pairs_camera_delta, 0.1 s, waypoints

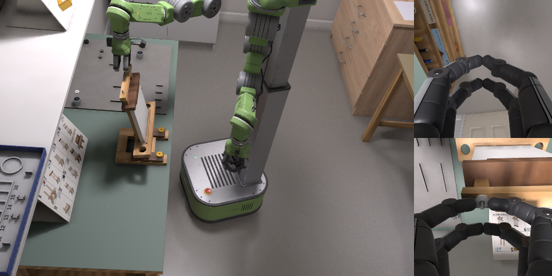R -326 -271 1756, -10 66 74, 1 75 -66, 12, tips 19 -15 131, 18 14 131, -18 6 130, -18 -6 130. L 101 107 1739, -10 65 76, 98 20 -4, 0, tips 19 5 146, 18 -8 146, -18 -7 146, -18 6 146. Base. Camera 1579, 10 -65 -76

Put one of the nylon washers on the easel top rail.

R: position x=+0 y=-1 z=-1 rotation rx=-0.1 ry=+0.0 rz=+0.0 grip=-1 thumb thumb_x=+0 thumb_y=-1 thumb_z=+1 middle middle_x=+0 middle_y=+0 middle_z=+0 ring ring_x=+0 ring_y=+0 ring_z=+0 | L: position x=+0 y=-1 z=+0 rotation rx=-0.1 ry=+0.2 rz=+0.4 thumb thumb_x=+0 thumb_y=-3 thumb_z=-1 index index_x=+0 index_y=+4 index_z=-2 middle middle_x=+0 middle_y=+3 middle_z=-2 ring ring_x=+0 ring_y=-4 ring_z=-2 | base forward=+0 left=+0 turn_left=+0.0
